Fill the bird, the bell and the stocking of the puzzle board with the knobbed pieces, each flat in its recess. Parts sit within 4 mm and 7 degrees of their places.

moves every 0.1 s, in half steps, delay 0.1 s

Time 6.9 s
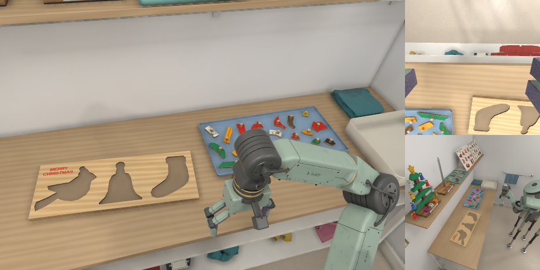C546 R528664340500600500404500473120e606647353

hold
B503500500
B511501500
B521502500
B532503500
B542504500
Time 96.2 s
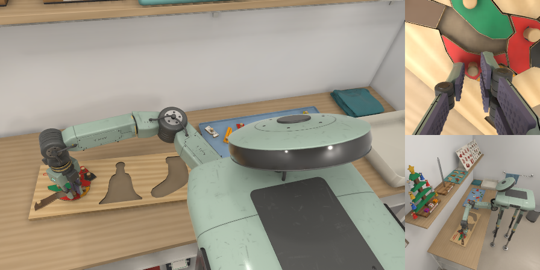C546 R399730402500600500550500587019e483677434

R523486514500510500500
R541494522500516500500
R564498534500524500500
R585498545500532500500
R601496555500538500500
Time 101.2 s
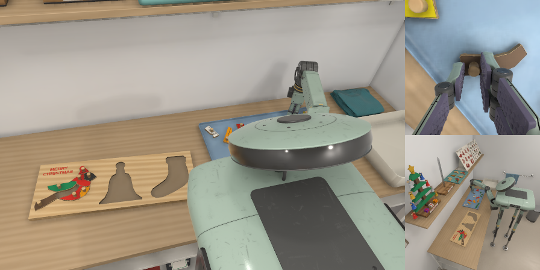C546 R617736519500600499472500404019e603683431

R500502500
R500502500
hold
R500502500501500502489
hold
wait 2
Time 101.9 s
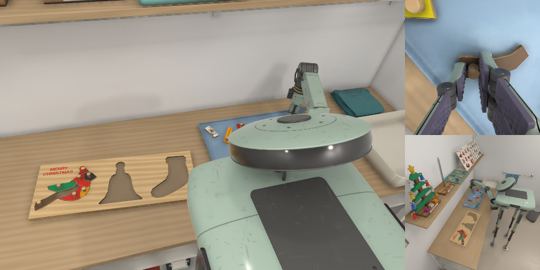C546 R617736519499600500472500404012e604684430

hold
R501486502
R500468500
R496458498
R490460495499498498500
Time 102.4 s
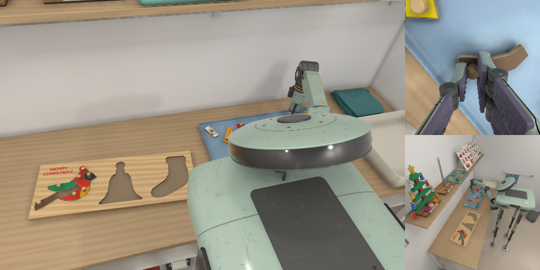C546 R617732519499600500472500404011e603681430

R475472487499492498500
R457482479500488500500
R436488466500482500500
R416494456498476501500
R400496450498472501500
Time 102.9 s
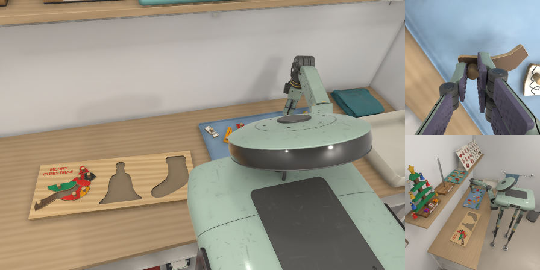C546 R603726512501600500486500401011e608676422

R391496446500470503500
R389496443498470501500
R389496443498470501500e508496485
R383496443498468501500
R387498445497468503500
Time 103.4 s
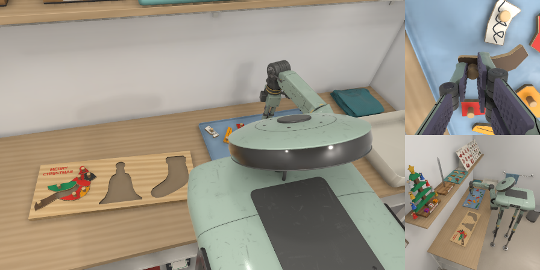C546 R576725498501600501511501401011e612673416

R387496445497468503500
R384498445498468501500
R387498445498470501500
R385498442500468503500
R390498445500470503500
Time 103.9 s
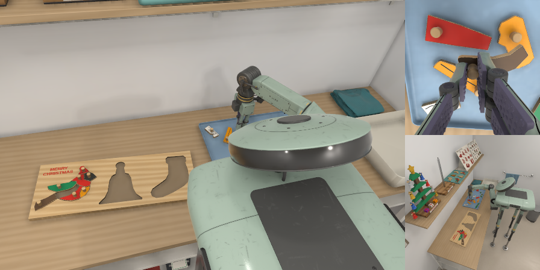C546 R545725483501600500539500408011e608670420

R384498445498468501500e465496542
R384498445498468501500e454496548
R390500445500470500500e449494548
R389498443500468500500
R387498445498468501500e434506558
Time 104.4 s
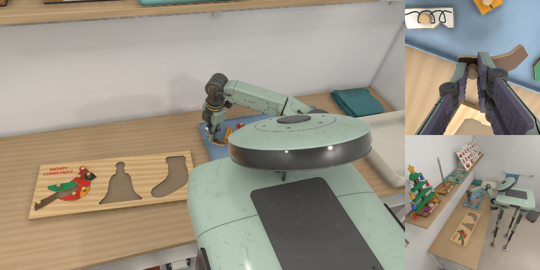C546 R515724468501600501565500424011e595667432

R386500443498470501500e426526568
R390502445498470501500e418520561
R386500443500468503500e406502551
R387500445501470502500e401494542
R389500446500470500500
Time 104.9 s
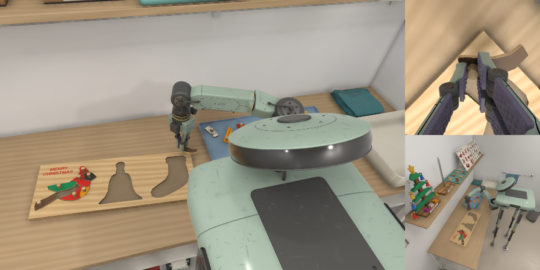C546 R484724453500600500584500446011e571669447

R387502445498468501500
R389502443500468503500
R387502442500468503500
R387502445501470502500
R387502445501470502500e380508500
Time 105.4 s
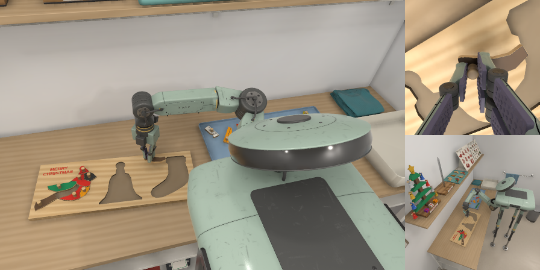C546 R454725437500600500596499473011e539668452

R387502445500468500500e379514492
R391502446498470501500
R390504445500470503500
R387504445500470503500
R387504445501468502500
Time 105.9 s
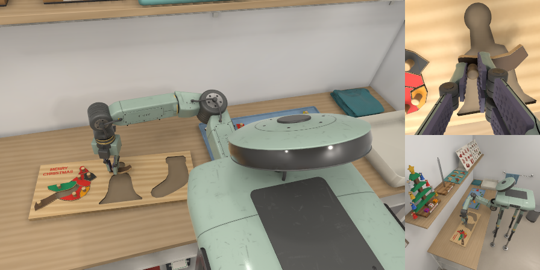C546 R420725420501600500600499504011e506671446

R387504445501468502500
R393504448501470502500
R397506452500472503500
R413506462500476503500
R435508472500482503500
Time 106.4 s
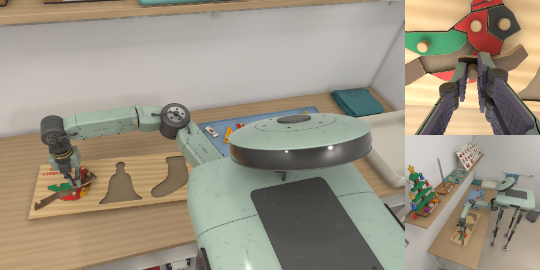C546 R394727407501600500596499529011e479675429

R456508480500488503500
R474510491501494502500
R489506499501498502500
hold
hold
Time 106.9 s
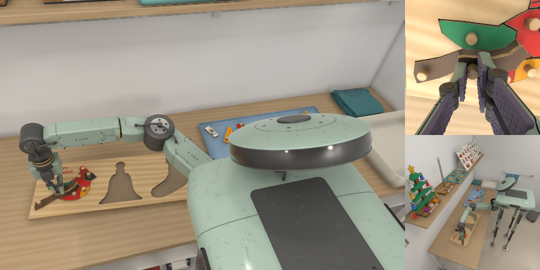C546 R386728403500600500593500537011e473677423

hold
hold
R500504500
R500508500
R500512500
R500512500500502500500
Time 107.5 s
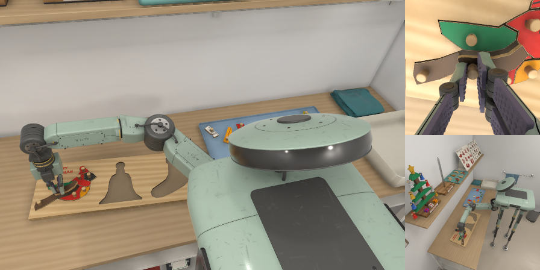C546 R386730403500600500593500537011e473678424

R500510500
R500510500
R500512500
R500512500
R500512500
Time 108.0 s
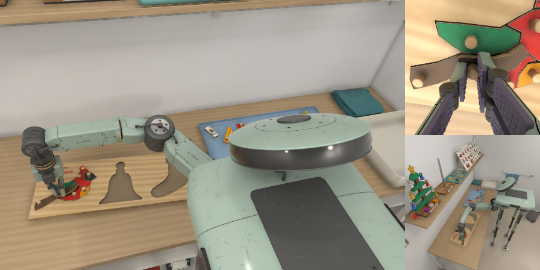C546 R386733403500600500593500536011e473679424

R500510500
R500508500
hold
hold
R500500500
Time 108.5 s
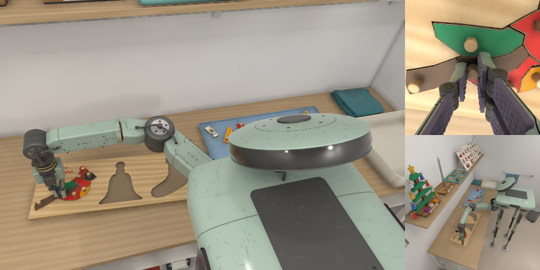C546 R386735403500600500593500536011e473680425

hold
hold
R500500500500500500510
R500500500500500500507
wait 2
R500492500
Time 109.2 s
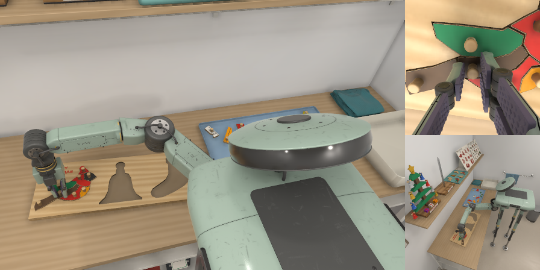C546 R386735403500600500593500536018e473680425

R500474500
R503464500
R508470501
R521484506
R539492511
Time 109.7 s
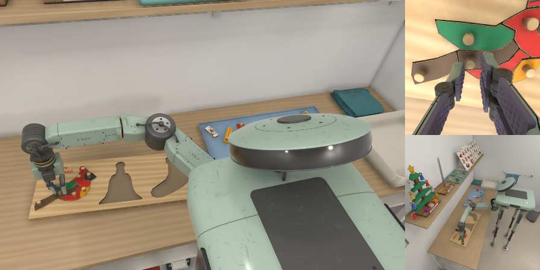C546 R388728404500600500593500536018e475677425

R560496517
R585496524
R603496529
R620496533
R625496533
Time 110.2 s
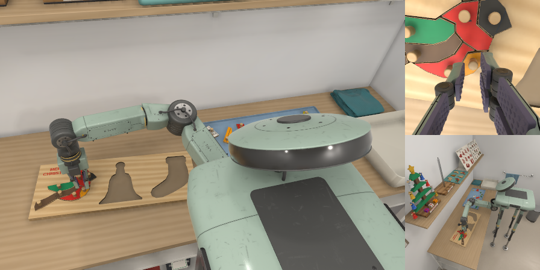C546 R411727410499600501593501536018e496672442

R625498533
R625498533
R623496533
R627496535
R624496535499498498500
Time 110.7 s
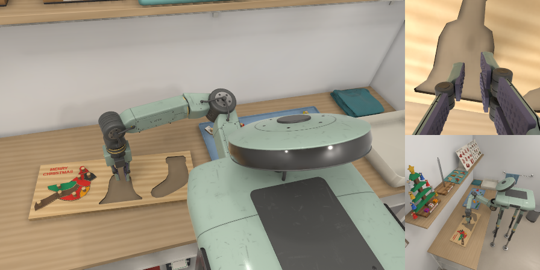C546 R445726419499600501593501536018e530670452

R627498535
R627498535
R624498535
R623498533e629526477
R625500533e630532466
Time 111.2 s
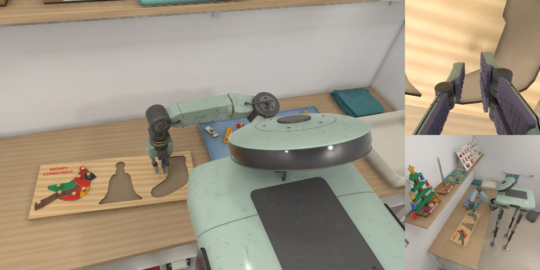C546 R482726429499600500593501537018e567673450

R627500535e629536453
R627500535e628538440
R627498535e627514417
R624500535e616508405
R627500535e608496389
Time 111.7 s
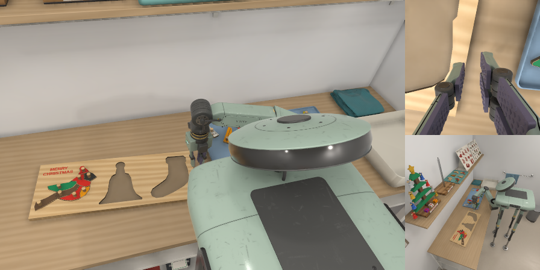C546 R513726437499600500593501536018e603681431

R623500533e589494387
R623500533e575490383
R625502536e564496385
R627502535e548490388
R627502535e537504403
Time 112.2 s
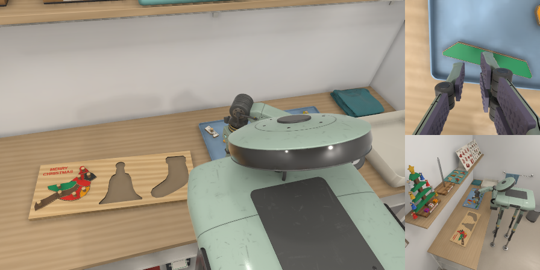C546 R547726446499600500593501537018e623680399

R625502536e527504415
R621504535500498497500e516488424
R624502535
R624502535
R625504536e507504462
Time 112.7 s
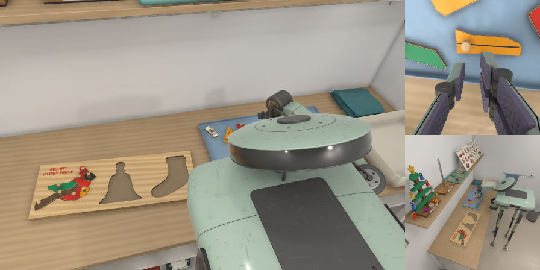C546 R580727455499600500593501537018e628681380

R625504536e501484467
R624502535e500488482
R620504536
R618506534
R602508530
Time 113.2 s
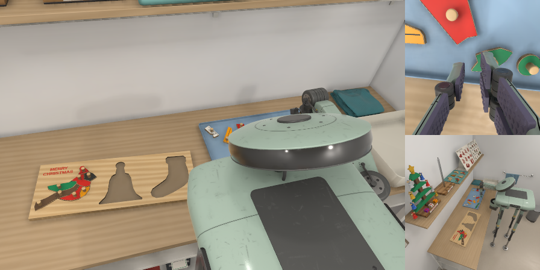C546 R613728464499600499593501537018e628681376

R581508525
R560512519
R535512512
R516510510
hold
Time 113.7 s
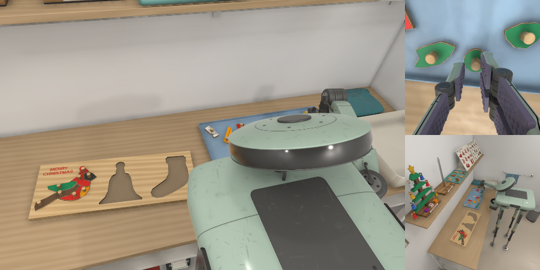C546 R628730468500600500593500537018e629683379

hold
hold
R500500500
R500508500
R500524500
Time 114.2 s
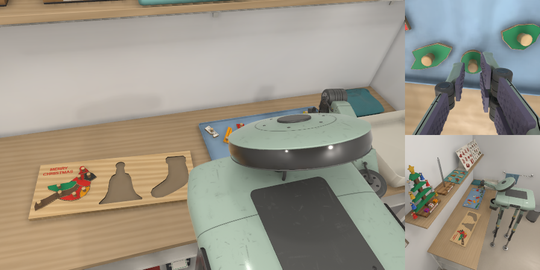C546 R628731468500600500593500537018e629683379

R500532500
R502526499
R500514497
R499506498
hold
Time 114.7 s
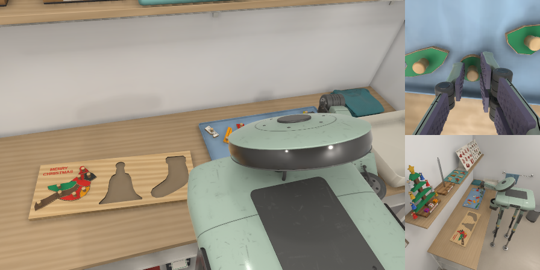C546 R628736468500600500593500537018e629686378

hold
R498502501500500500491
R498502501500500500491
R500502500500500500490
hold
hold
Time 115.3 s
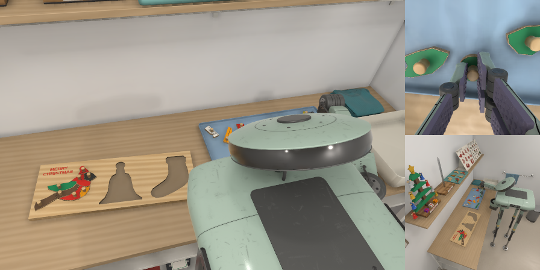C546 R628736468500600500593500537011e629686378

hold
R500494500500500500497
R500476500500500500497
R498462501500500500497
R493458501500500500497
R482466497500500500497
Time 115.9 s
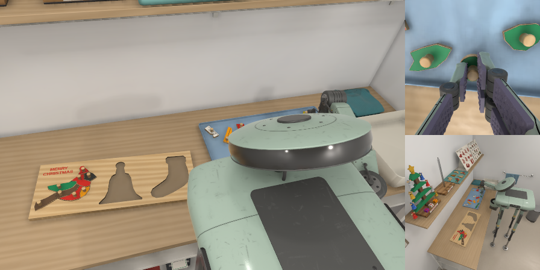C546 R627730468500600500593500537011e629682379

R462476493500502500497
R441484491500504500497
R417490488500504500497
R399496485500506500497
R386496483498506501497
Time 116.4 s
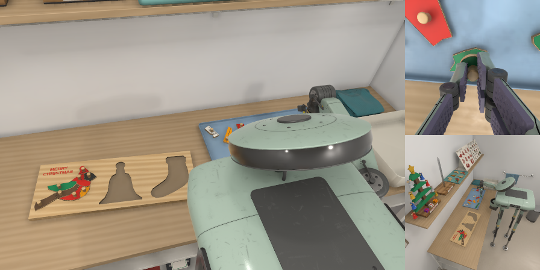C546 R609726465501600500594499534011e628679378

R381496483498506501497
R377496481498506501497
R377496481501508502497
R377496481501508502497
R378498482498506501497
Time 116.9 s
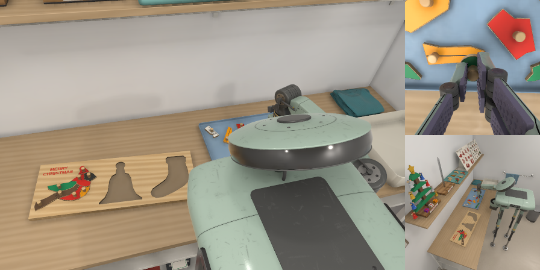C546 R576725460501600501596499528011e625673385

R379498484500506503497
R378496482500506503497
R381496483500506503497e472500578
R378498482498508501497e467508590
R381500483498508501497e457504591
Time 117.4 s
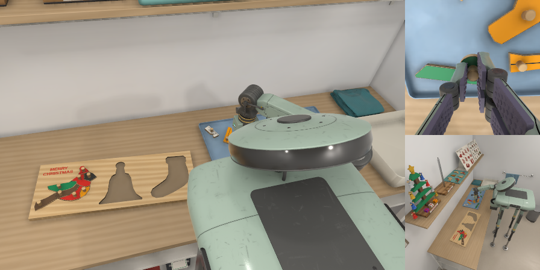C546 R543724455501600500598499522011e617669404

R379500481500506503497e446506596
R378500482500506503497e436498594
R378500482500506500497e424508602
R381502483500506500497e415504594
R378504482500506503497e405496583
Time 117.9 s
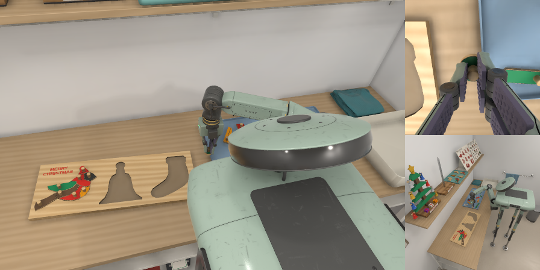C546 R507724450501600500599499516011e598669430

R381502483500508503497e399508579
R381502483501508502497e392508571
R378502482501506502500e385492557
R378500482501506502500e382502551
R378502482500508503500e381520546
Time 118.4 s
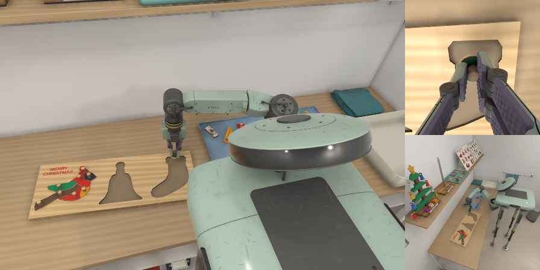C546 R478725445501600500600499510011e567669448

R378506482500508503500e377514533
R382506484501506502500e381498517
R382504484501506502500e383496507
R388504484501506502500
R402506488501506502500
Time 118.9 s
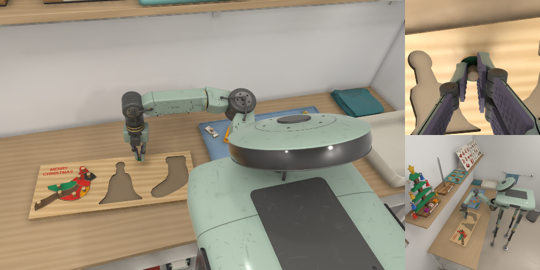C546 R445726440501600500600499503011e534670453

R420506491
R445508495500502503500
R466508498500502503500
R483506502
R494502502
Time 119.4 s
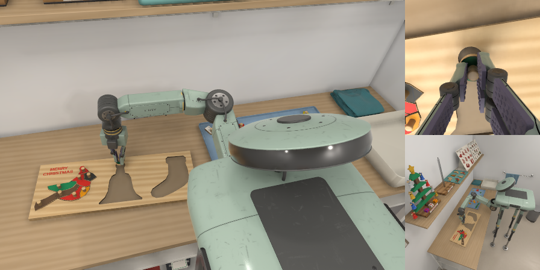C546 R431728439500600500600500501011e521671451

R498500501501500502500
R500500500
hold
R500502500
R500506500
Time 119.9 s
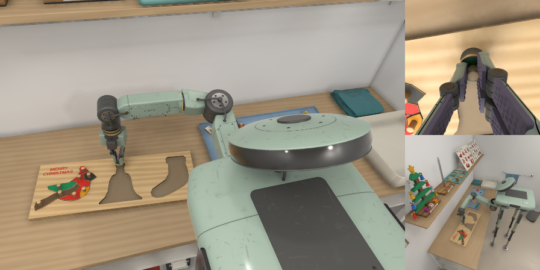C546 R431729439500600500600500501011e521671451

R500510500500498500500
R500512500
R500512500500498500500
R502510499
R502512499
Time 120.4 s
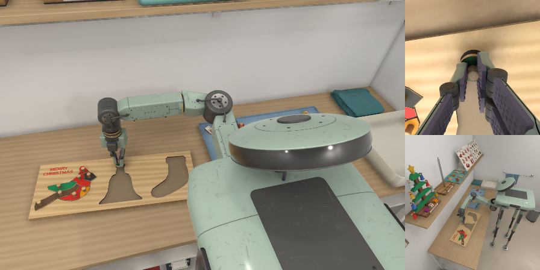C546 R431731438500600500600500502011e521672451

R500512500
R498512501
R500510500
R500508500
R501506502
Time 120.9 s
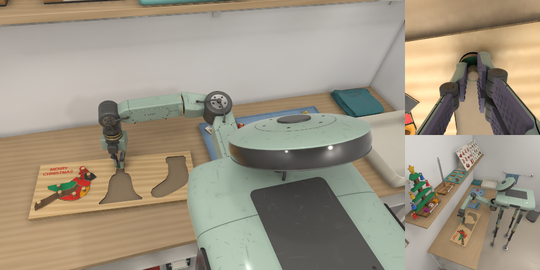C546 R431734438500600500600500502011e521674452

R500506500
hold
hold
R500498500500500500508
hold
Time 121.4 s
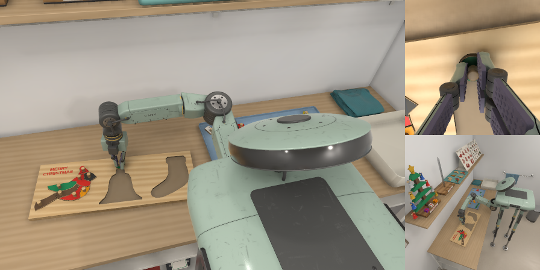C546 R431735438500600500600500502011e521674452

hold
hold
hold
R500490500
R500472500
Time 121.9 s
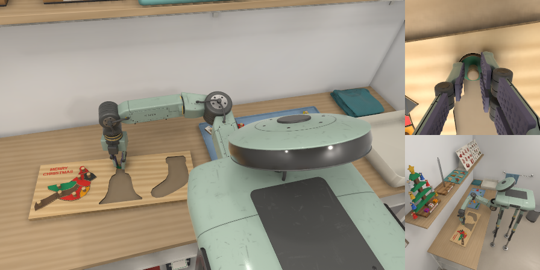C546 R431733438500600500600500502019e521674452

R503460503
R508460503
R522466510
R539470517500502500500
R562480528
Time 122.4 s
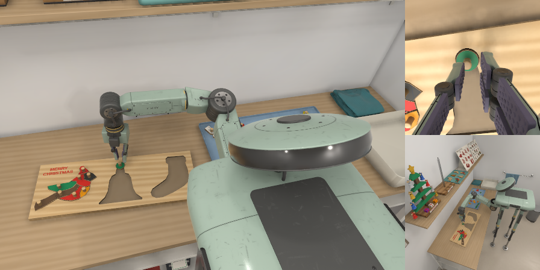C546 R436724440500600500600500502019e526669451

R583488539500504500500e583500509
R599494546e597506508
R609496548499504498500
R614498551499506498500
R612498551499506498500
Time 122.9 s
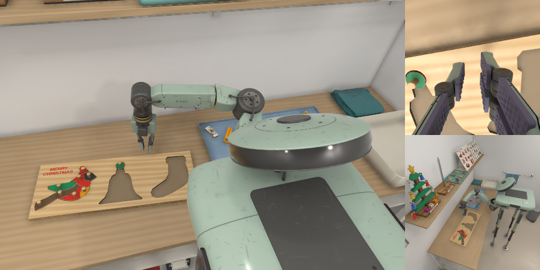C546 R463722453499600500600501498019e553669452

R616496553
R613496550500504497500
R614498551502506499500e595516469
R614498551500506500500
R613498552499504498500
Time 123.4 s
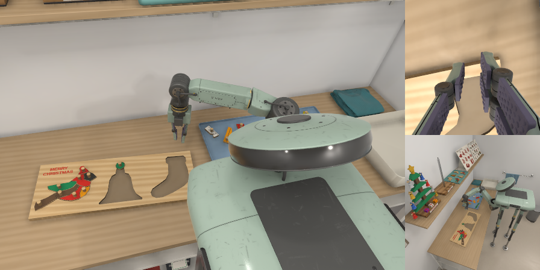C546 R498721468499600500600501493019e581673444

R612498551500504497500
R612500551500504497500
R616500553500506500500
R613500552500506500500
R616500553e548520463
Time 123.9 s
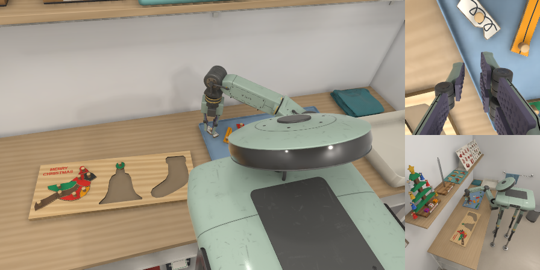C546 R525721481499600500599501488019e600677432

R614500551500504497500e539506463
R612502551502506499500e531482459
R613502552502506499500e526484463
R614500554502504499500
R613502552500504500500
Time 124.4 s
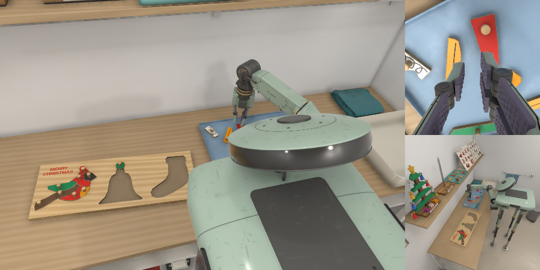C546 R556721495500600500599500484019e608677423

R616504553502506499500
R612504551
R614504551502504499500
R613504552502506499500
R613504552500506497500
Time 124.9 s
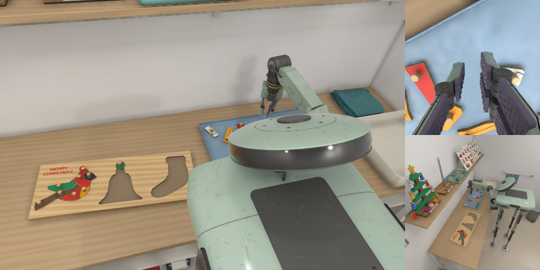C546 R588722508499600500598501480019e609679423

R609504551500504497500
R602506549502504499500
R587504544502504499500
R569504535
R544502525503502497500
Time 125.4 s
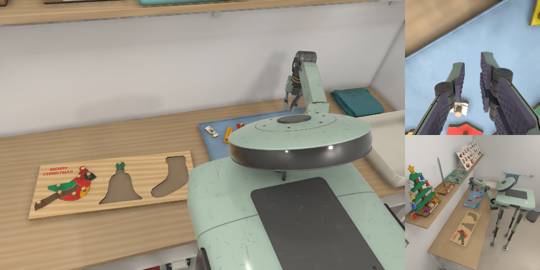C546 R615723520499600499597501476019e600681433

R527502516
R514500509
hold
hold
hold
